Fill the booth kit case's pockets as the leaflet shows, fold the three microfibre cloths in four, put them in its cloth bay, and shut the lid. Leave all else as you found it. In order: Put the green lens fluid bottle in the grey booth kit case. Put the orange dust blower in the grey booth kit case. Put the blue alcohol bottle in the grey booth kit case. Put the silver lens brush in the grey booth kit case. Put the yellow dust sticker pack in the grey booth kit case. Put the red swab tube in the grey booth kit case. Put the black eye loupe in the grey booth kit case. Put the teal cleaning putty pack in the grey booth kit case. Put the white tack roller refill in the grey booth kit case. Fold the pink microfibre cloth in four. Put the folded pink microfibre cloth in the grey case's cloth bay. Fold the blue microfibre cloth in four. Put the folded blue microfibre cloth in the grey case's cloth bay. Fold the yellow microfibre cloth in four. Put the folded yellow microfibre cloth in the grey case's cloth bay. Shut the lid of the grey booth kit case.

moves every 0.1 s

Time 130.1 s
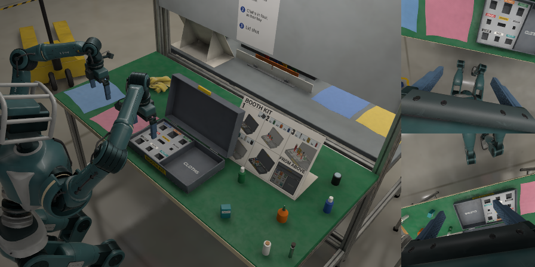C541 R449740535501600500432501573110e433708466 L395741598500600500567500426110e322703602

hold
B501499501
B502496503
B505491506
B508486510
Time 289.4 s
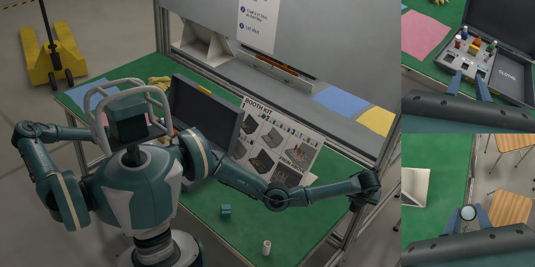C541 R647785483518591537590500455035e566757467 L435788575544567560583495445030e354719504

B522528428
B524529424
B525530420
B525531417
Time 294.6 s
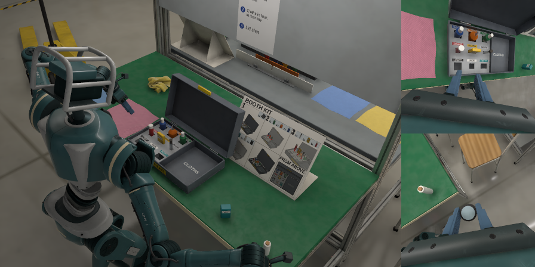C541 R560786409536592517543499410035e475770420 L422773607548587495551467420030e323712620

R520502544501495500500 L463508518490491504500
R520502544501495499500 L463508518490491504500
R520501544500495500500e515500508 L463507519490491504500
R517501544500494500500e515501509 L463507519490491504500
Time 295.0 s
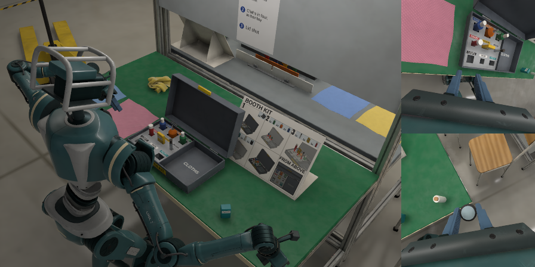C541 R568787428535592520550500413035e479769421 L406775614545588488562459433030e308724612

R513501545500494500500 L464507519490492504500
R506501547500495500500e505494499 L464508519490492505500
R500500550501495500500 L464507518490491505500
R494500552501495500500 L467506516491492504500
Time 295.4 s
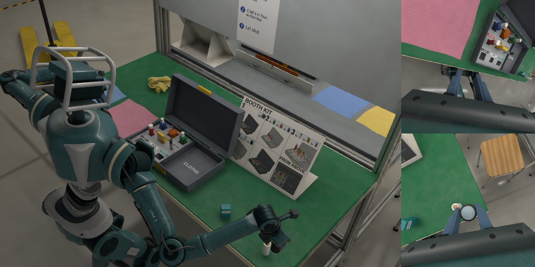C541 R569788448533592523557500418035e483767422 L391778622542589480572454448030e299732604

R491500552501495500500e504502504 L472505514493493503500
R490500553500495500500e506501505 L480504511495495502500
R489500553500494500500e508499505 L488503507497497502500
R489500553501494500500e510490501 L494502503
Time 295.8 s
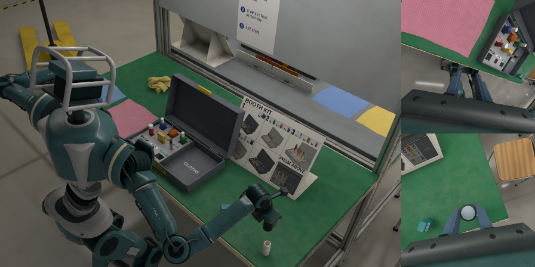C541 R565788470532591525563499422035e485767424 L383780626541588477577453456030e296736600

R489500553501495500500e513483499
R490500553500495500500 L500499500500500500500
R490500553500495500500e520473502
R490499552501495500500e523461502
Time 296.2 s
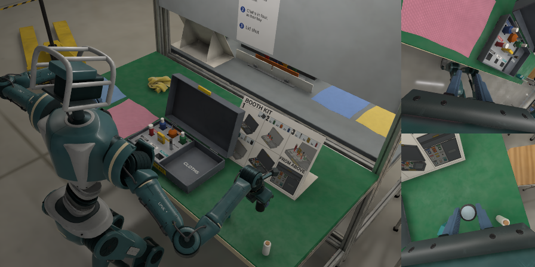C541 R561788489530591527567499426035e492758424 L383780626541588477577453456030e296736600

R489499552501494500500e526455506
R486500552501494500500e527455512
R483500551501495500500e526460517
R478499548501495500500e523468518
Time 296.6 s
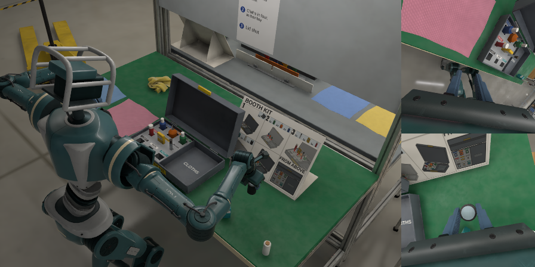C541 R554788513528591530573500432035e503740429 L383780626541588477577453456030e296736600

R473498544500494500500
R468498540500494501500 L500500500
R465498538500495500500
R464498537500495500500
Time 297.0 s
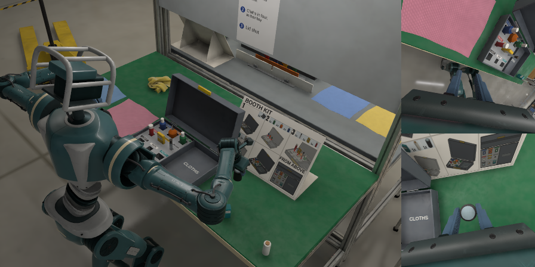C541 R542787528526591531578500437035e511732438 L383780626541588477577453456030e296736600

R464498538501494500500
R464498538501494501500
R464499537500495501500
R464498537500495500500
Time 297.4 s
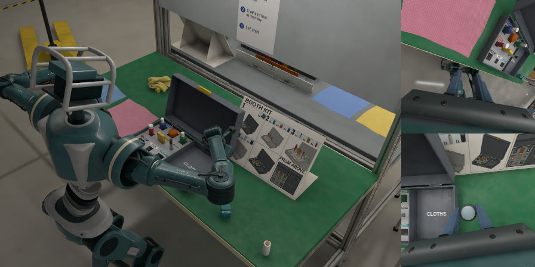C541 R525786545523591533583500444035e517725451 L383780626541588477577453456030e296736600

R464498537500495500500
R464498537500495500500
R463499537500495501500
R462499536501494501500e504486549
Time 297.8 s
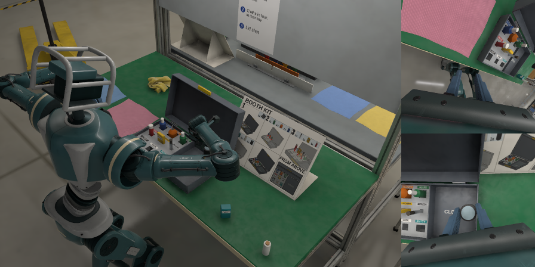C541 R509786560520592535587500450035e522720470 L383780626541588477577453456030e296736600

R461498534501495500500
R459498530500495500500
R456499526500495500500
R453500523500496501500e493493546
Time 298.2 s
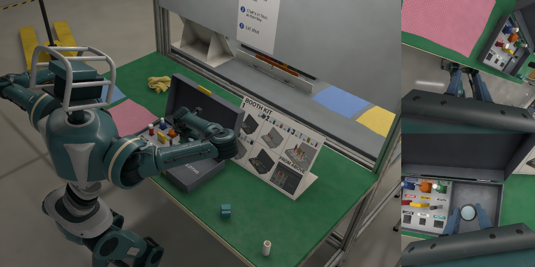C541 R492785573518591537590500456035e522715490 L383780626541588477577453456030e296736600

R451500521500496501500e489491547
R451500521500496500500
R451500521500496500500
R451500521500496501500
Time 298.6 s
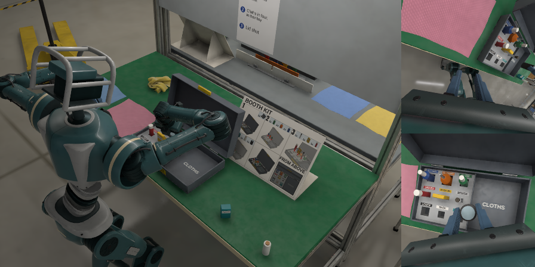C541 R474785580516591537592499460035e516712510 L383780626541588477577453456030e296736600

R452500520500496501500
R452499520501495500500e473497543
R452499521501496500500e471497541
R454501520500496500500e470501538
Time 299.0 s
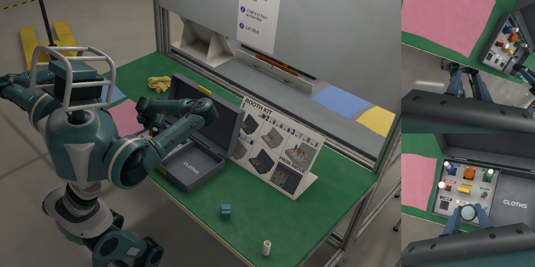C541 R451785590514591538594500467035e505712528 L383780626541588477577453456030e296736600

R459504519500497501500e471504533
R467506517500498501500e476506526
R475508515500498500500
R481512513
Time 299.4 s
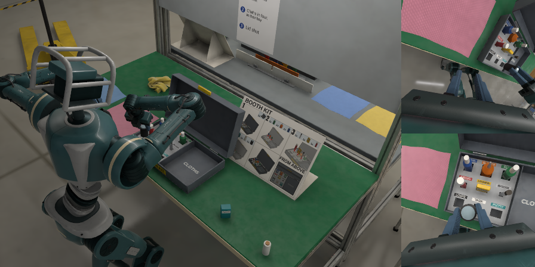C541 R438788597513592538595499470035e494714540 L383780626541588477577453456030e296736600

R485514513
R487514513
R487514512
R488513511
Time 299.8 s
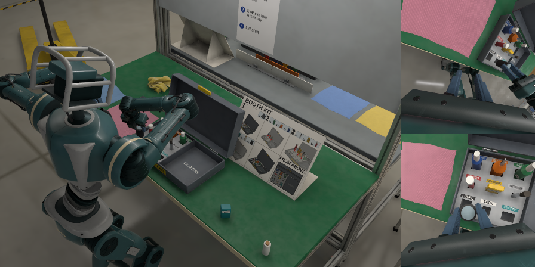C541 R432794602513591538595499470035e488719545 L383780626541588477577453456030e296736600

R489511509
R493507507
R496504504
R498502502
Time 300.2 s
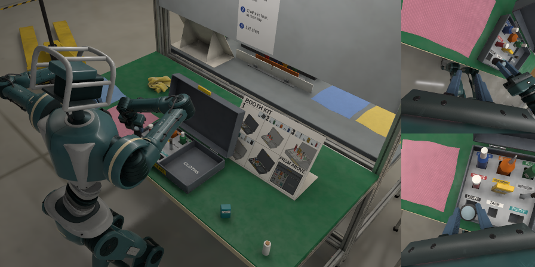C541 R430797604513591539595500470035e484722548 L383780626541588477577453456030e296736600

hold
hold
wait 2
R501502500
R501505501
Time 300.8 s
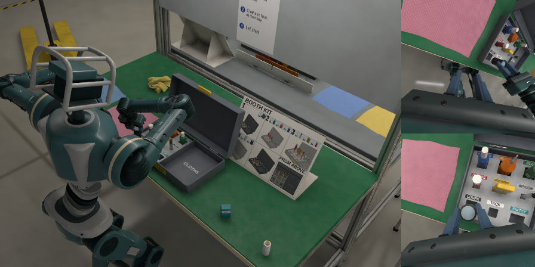C541 R430797605513591539595500470035e484722548 L383780626541588477577453456030e296736600

R501510503
R501514504
R501515503
R501514502
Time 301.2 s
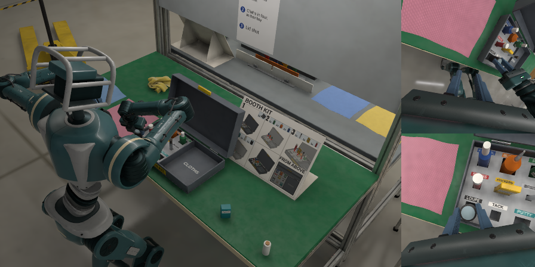C541 R430802606513591538595499470035e483725549 L383780626541588477577453456030e296736600

R501510501
R500507500
hold
hold
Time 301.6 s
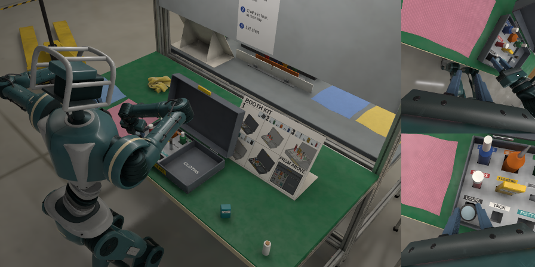C541 R430806606513591539595500470035e483727549 L383780626541588477577453456030e296736600

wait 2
R501500500
hold
R501501501
R501502501
R500503500
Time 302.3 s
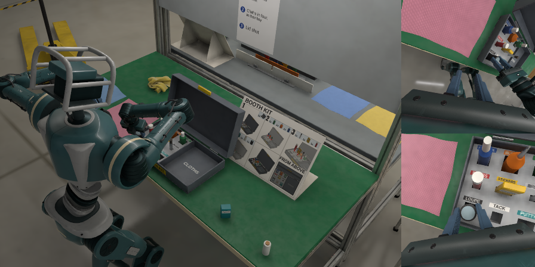C541 R431806606513591539595499470035e483728549 L383780626541588477577453456030e296736600

R500503500
R500503500
R500503500
R500503499
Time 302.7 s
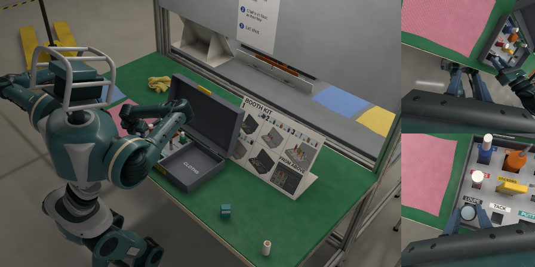C541 R431807606513591539595500470035e483728550 L383780626541588477577453456030e296736600

R500503500
R500502500
hold
hold
hold
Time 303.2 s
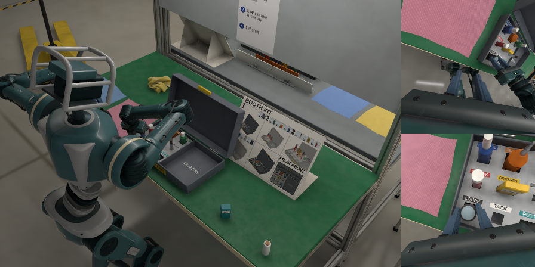C541 R431808606513591539595500470035e483729550 L383780626541588477577453456030e296736600

hold
R499500500
R499500499
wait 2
R500502500
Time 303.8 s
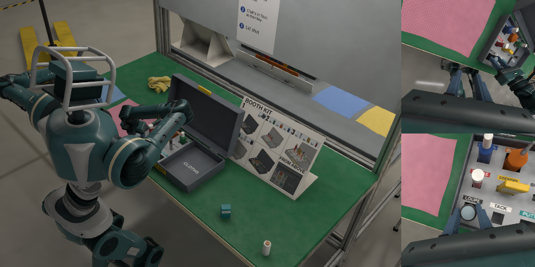C541 R431808606513591539595499470035e483729550 L383780626541588477577453456030e296736600

R500504500
R499505500
R499505500e498499501
R500505499500500501500
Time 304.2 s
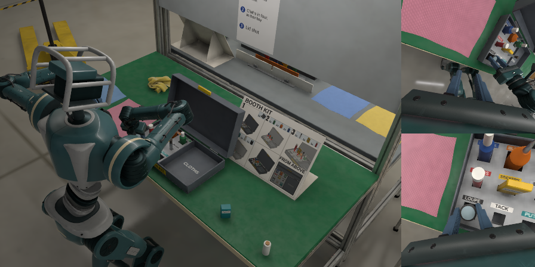C541 R431810606513591539595499470035e482730550 L383780626541588477577453456030e296736600

R500505499
R500505499
R499505500
hold
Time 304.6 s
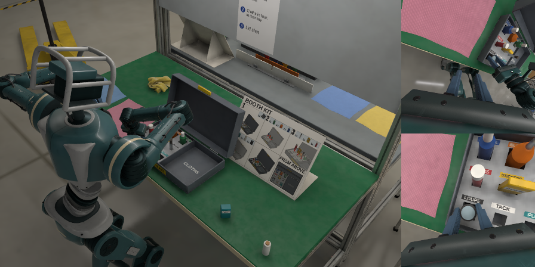C541 R431812606512591539595500470035e482730550 L383780626541588477577453456030e296736600

hold
hold
R500501500500500500510
R500501500500500500508
hold
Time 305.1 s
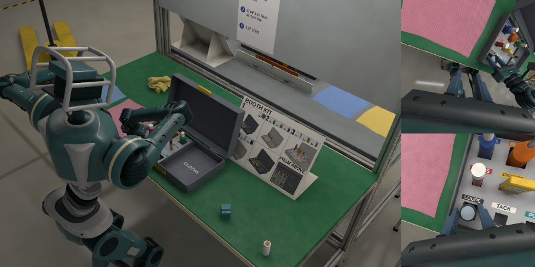C541 R430813606512591539595500470043e482731550 L383780626541588477577453456030e296736600

hold
R500499500
hold
R500500500
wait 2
R500498500
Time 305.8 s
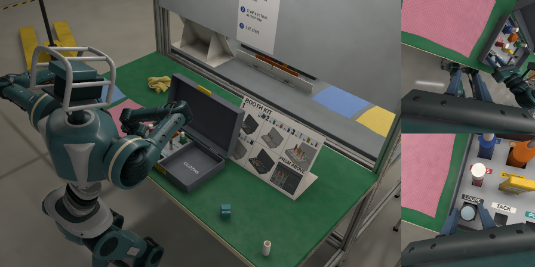C541 R431812606512591539595500470043e482731550 L383780626541588477577453456030e296736600

R500495500
R500490499
R499486499
R499481497
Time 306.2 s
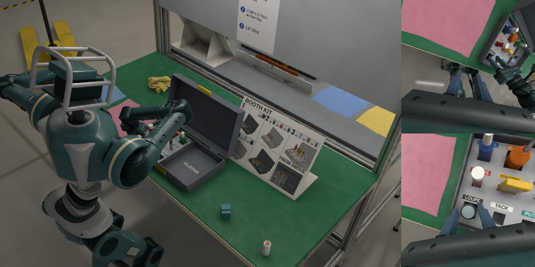C541 R430809606512591539595500470043e483729550 L383780626541588477577453456030e296736600

R500478495
R503475491
R505474488
R508475483
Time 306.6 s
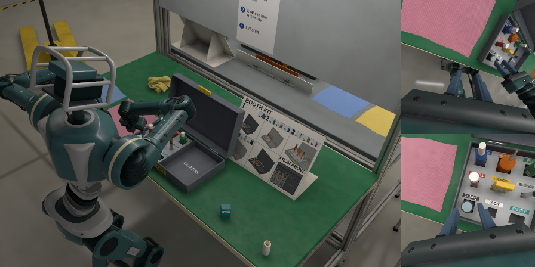C541 R431799602512591539595500470043e486722547 L383780626541588477577453456030e296736600

R512477479499499500503
R518482475499498500500e521483481
R522488472499497500500e526484476
R527493468499497500500
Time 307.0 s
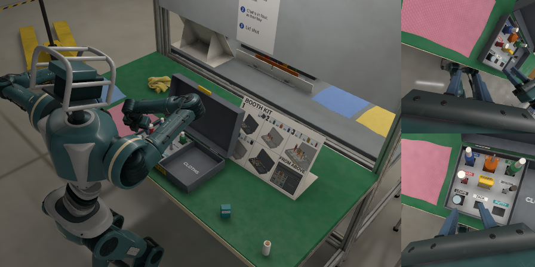C541 R438791592511592539596500472046e495715539 L383780626541588477577453456030e296736600

R529496466499497500504
R530497466499496500500
R530497466499496500503e529494460
R531497466499496500500e526493457
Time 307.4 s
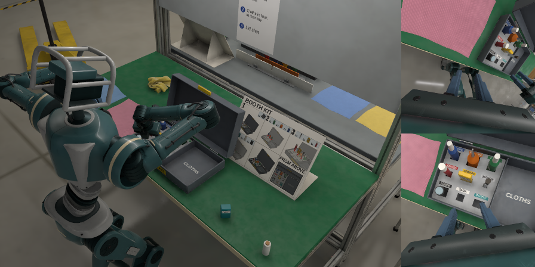C541 R449789580509592538597500477053e508713524 L383780626541588477577453456030e296736600

R531497466499496500500
R531498466498496500500
R531498466498496500503
R531499467499496500500e515502444
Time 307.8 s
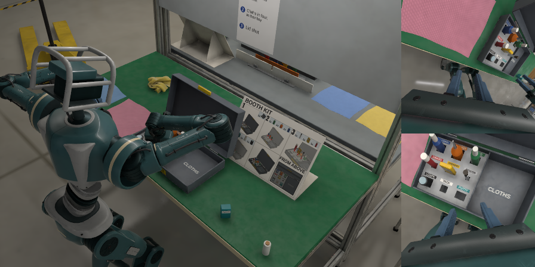C541 R463788564506593537599500483056e518713503 L383780626541588477577453456030e296736600

R531500469499497500500e512503442
R531501470499497499500e508506441
R531502471499496500500e502510440
R527502476499497500500
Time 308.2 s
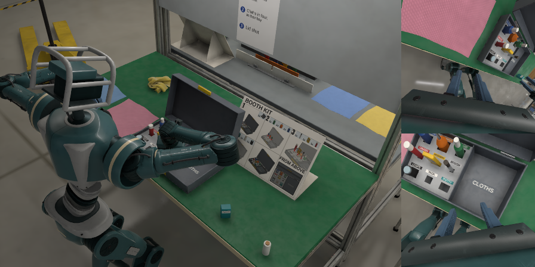C541 R476788551504593536599500489056e522715478 L383780626541588477577453456030e296736600

R515501488499498500503
R505501497
hold
R500500500500501500500
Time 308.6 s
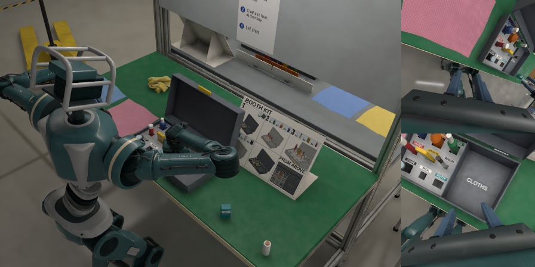C541 R480789548503593536600500491059e522717470 L383780626541588477577453456030e296736600

hold
hold
hold
R503501499500499500506
R508501498499499500500
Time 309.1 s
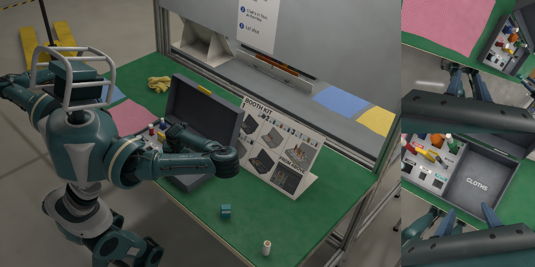C541 R480789548503593536600500491059e522717470 L383780626541588477577453456030e296736600

R516502495498499500500
R523503493497498500500
R529505492497497500500
R533505491496496500500e496514476
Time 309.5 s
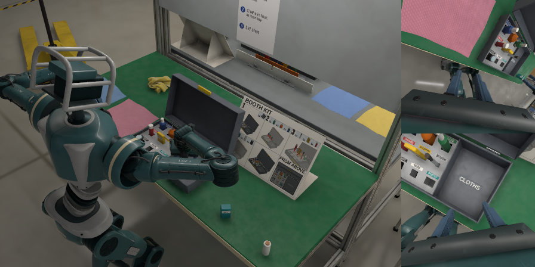C541 R489790545502595533600500493065e521720462 L383780626541588477577453456030e296736600

R533505488496496500500e495513475
R532504485497497499500
R529504481498497499500
R526503478498497500500
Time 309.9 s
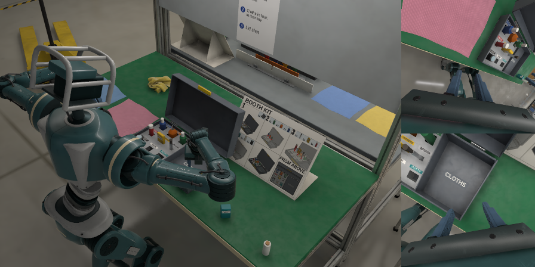C541 R502792539500596528600500499065e518725452 L383780626541588477577453456030e296736600

R524503475499496500500
R523503473500496499500
R522503471500497499500
R521503471500497500500
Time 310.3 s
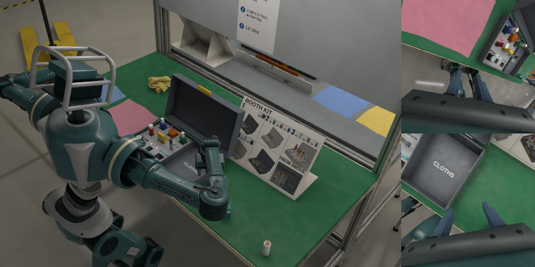C541 R511793530499596528600500504065e511731438 L383780626541588477577453456030e296736600

R521503472500497500500
R520504473500497500500e482514480
R517505475e483514482
R515506477499499499500e485513485
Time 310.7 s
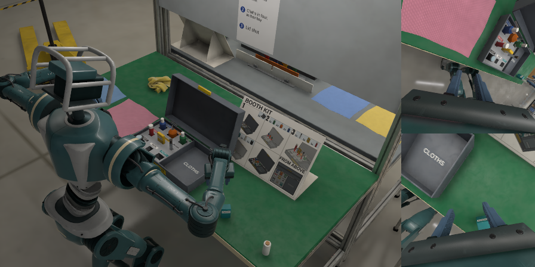C541 R520795517498596528600500508065e503737429 L383780626541588477577453456030e296736600

R513507479
R512507480
R511507480500500500500
R511507480
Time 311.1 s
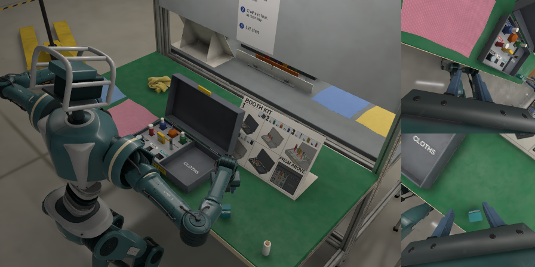C541 R525798508498596528600500509065e498741424 L383780626541588477577453456030e296736600

R510507482
R509506484
R506504489
R504502493
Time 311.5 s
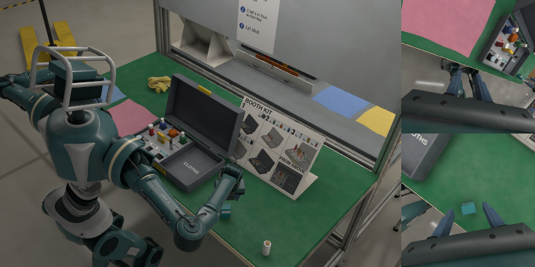C541 R529800502498596528600500509065e494742421 L383780626541588477577453456030e296736600

hold
hold
hold
R499503500
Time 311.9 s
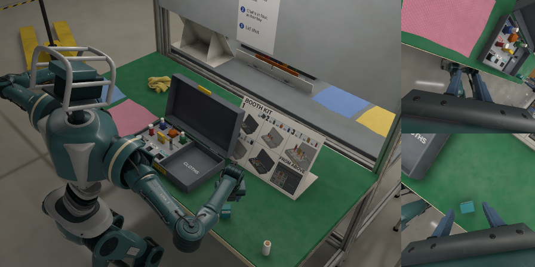C541 R530800501498596528600500509065e494742421 L383780626541588477577453456030e296736600

R499507500500500500496
R499512500500501500500
R499515500500501500496
R499518501
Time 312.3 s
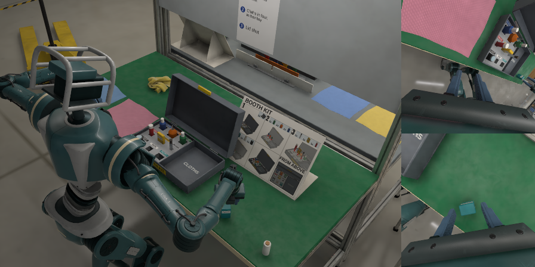C541 R529806501498596528600500508058e494742421 L383780626541588477577453456030e296736600

R498519501
R499517500e505493503
R500514499e505491503
R500510500
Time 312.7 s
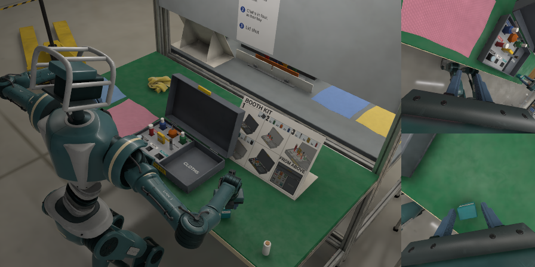C541 R529813501498596528600500508058e496739422 L383780626541588477577453456030e296736600

R500506501
hold
hold
hold
R500500500500500500496
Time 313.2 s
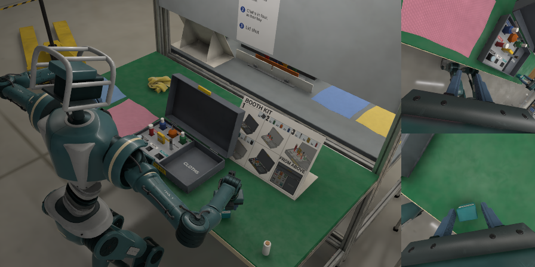C541 R529814501498596528600500508058e497739422 L383780626541588477577453456030e296736600

hold
R500500500500500500496
hold
R500500500500500500496
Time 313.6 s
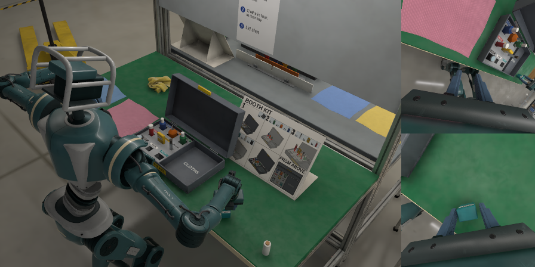C541 R529814501498596528600500508047e497739422 L383780626541588477577453456030e296736600

hold
R500500500500500500496
hold
R500500500500500500496
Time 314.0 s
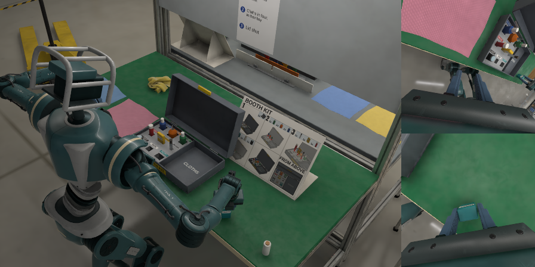C541 R529814501498596528600500508040e497739422 L383780626541588477577453456030e296736600

hold
R500500500500500500496
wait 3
R500498500
R500496500
R501493500
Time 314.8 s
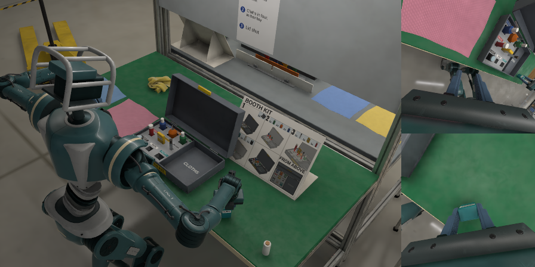C541 R529813501498596528600500508039e496739422 L383780626541588477577453456030e296736600

R501490500
R501486501
R500484502
R498484505
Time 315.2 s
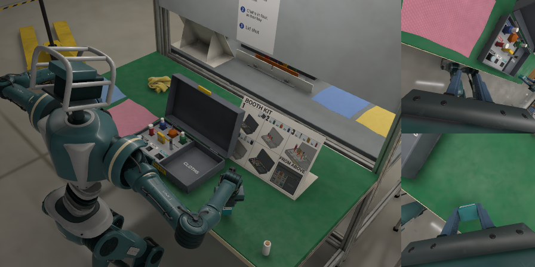C541 R529808502498596528600500508039e496739422 L383780626541588477577453456030e296736600

R496484509
R491484518
R486484526
R482486532500501500500
